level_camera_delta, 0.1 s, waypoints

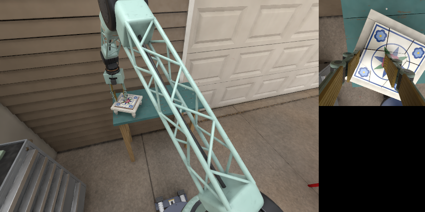R -309 681 796, 0 100 0, 100 0 6, 61. Camera 800, 0 69 72, 100 0 0

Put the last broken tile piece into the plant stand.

R500500500500499500505
